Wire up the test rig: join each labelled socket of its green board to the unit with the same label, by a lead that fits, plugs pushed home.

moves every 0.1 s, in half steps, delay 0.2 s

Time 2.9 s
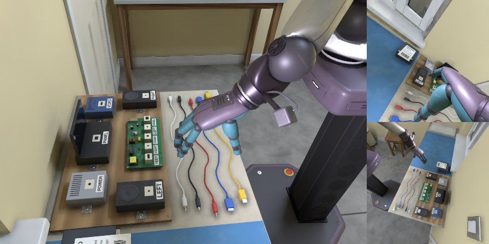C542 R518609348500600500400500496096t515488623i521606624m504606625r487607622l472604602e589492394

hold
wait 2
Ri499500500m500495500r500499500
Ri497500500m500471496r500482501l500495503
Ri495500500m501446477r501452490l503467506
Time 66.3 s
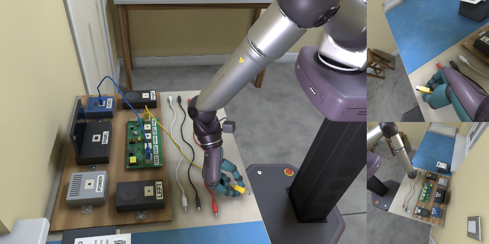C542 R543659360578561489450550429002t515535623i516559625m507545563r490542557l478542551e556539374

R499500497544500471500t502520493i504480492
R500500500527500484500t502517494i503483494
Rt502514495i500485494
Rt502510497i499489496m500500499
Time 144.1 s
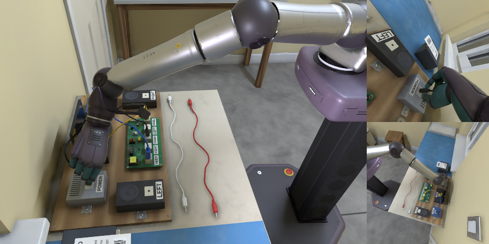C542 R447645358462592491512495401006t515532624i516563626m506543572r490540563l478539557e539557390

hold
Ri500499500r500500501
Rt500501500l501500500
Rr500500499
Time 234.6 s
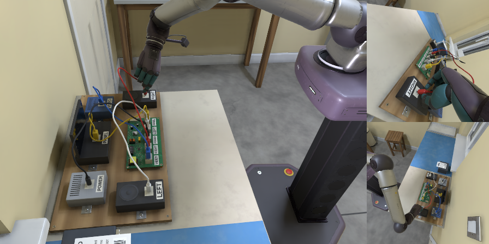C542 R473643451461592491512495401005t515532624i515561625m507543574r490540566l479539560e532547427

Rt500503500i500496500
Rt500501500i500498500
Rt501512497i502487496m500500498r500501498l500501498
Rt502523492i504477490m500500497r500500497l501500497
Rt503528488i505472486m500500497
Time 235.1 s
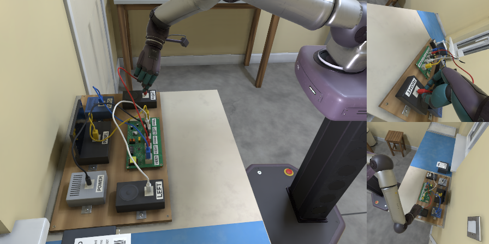C542 R473643452461592491512495401002t515534624i516558626m507544574r490540566l479539560e532547427

Rt503528488i505472486m500500497r500500497l501501497
Rm500500497r500500497l501500497
Rm500500497
Rm500500497r500500497l500500498
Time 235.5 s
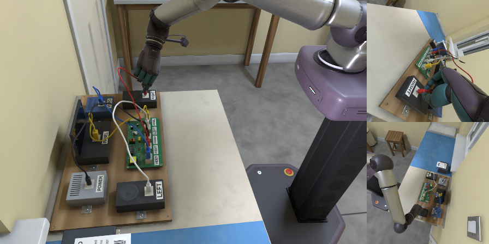C542 R473643452461592491512495401000t515536624i517556625m507544571r491540563l479539557e532547427

hold
Rm500500497r499500497l500501498
hold
R502502501m500500497r500501498l500501498
R504506501
R503510503
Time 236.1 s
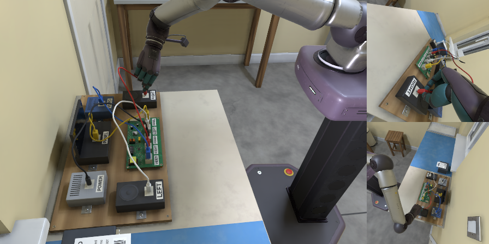C542 R473643452461592491512495401000t515536624i516556625m507544565r490540558l479540552e532547427

R505514504m500501498r499501499l500501499
R505518504
R505522504
R504524506r500502499
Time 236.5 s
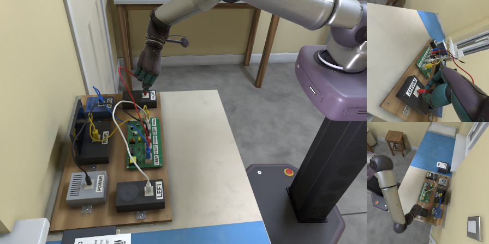C542 R473643452461592491512495401000t514536624i516556625m507545563r490541557l478541551e532548427

R504524506501500498500
R504520506
hold
R502518505
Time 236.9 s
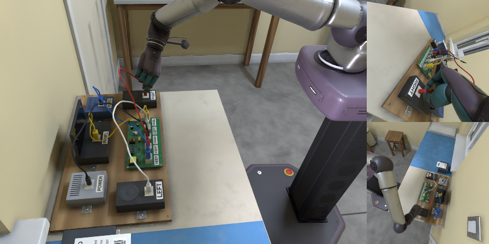C542 R473645452461591490512494401000t513537624i516557625m507545562r490543556l478542551e532549428

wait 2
R502506505t506526489
R502496505t505517493i504481492m500499503r500499502l500499501
R502494505t504502499i501497498m500499504r500499504l501498505
Rt502493501i498507500m499499510r500498509l501497506
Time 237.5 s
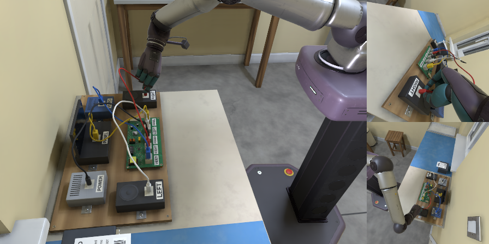C542 R473645452461592490512494401000t512537624i516557625m507545562r490543556l478542551e532549428

Rt501491501i495508500m499501507r500499506l501499507
Rt501491501i497507500m500500506
Rt500496500i498503499r500500502
Ri499500500l500500501
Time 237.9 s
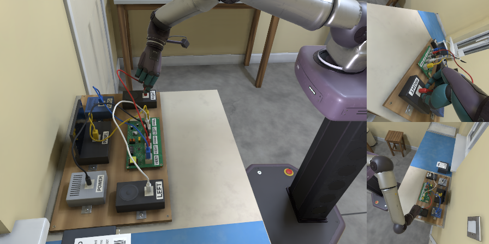C542 R473645453462592491512495401009t515530624i516564626m506544572r490541563l479539558e532548428

Rt500501500i500499500m500500501
Rr500499501
R508496501
R518490502499500502500
R536482506499500504500
R552476514500500506500
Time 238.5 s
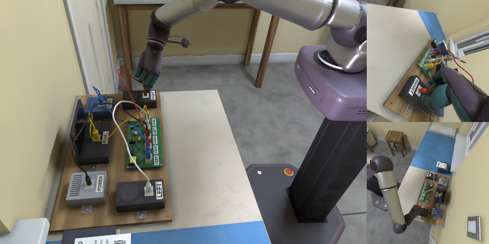C542 R474644453461592491512495401011t515529624i515565625m507544574r490540565l479539559e532548428

R572468523500500513500
R588462533500500517500e520450498
R601456545500502523500
R608452554501502528500
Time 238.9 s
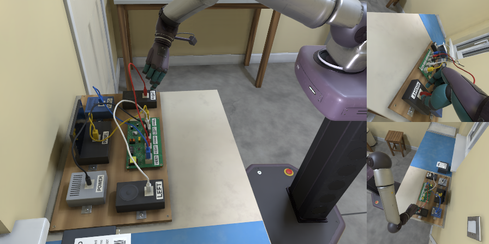C542 R481641454458590490512495401011t515529624i515565625m507544574r490540566l479539559e534542427

R610450561500500532500
R609448565500500532500
R597452563500500530500
R583458554502500526500
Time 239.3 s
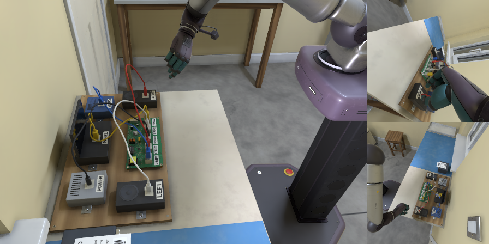C542 R497633463445583491512497401011t515529624i515565625m507544574r490540566l479539559e538533430

R562470541501500522500
R543478528499500515500
R524488517
hold
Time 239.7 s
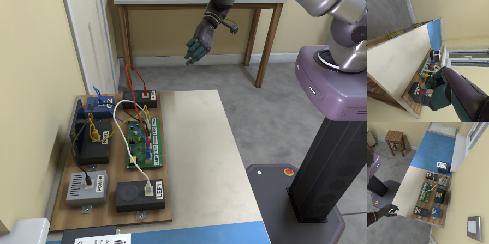C542 R511625472432573492512500401011t515529624i515565625m507544574r490540566l479539559e542527438

R506498502
hold
hold
hold
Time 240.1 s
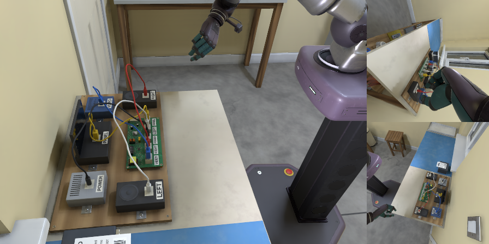C542 R514624474430570491512500401011t515529624i515565625m507544574r490540566l479539559e543527441

hold
hold
hold
hold
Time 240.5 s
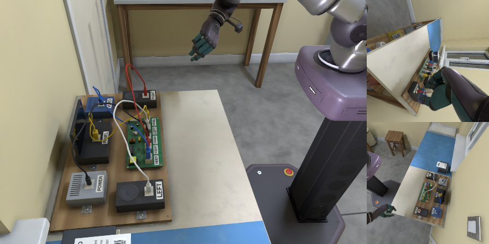C542 R514624474430571491512500401011t515529624i515565625m507544574r490540566l479539559e543527441

hold
hold
hold
hold
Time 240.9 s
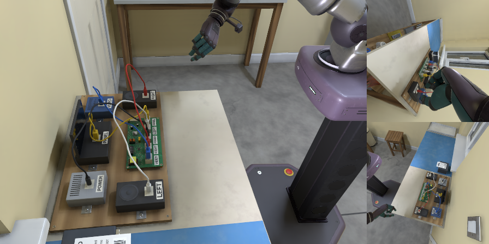C542 R514624474430571491512500401011t515529624i515565625m507544574r490540566l479539559e543527441

done
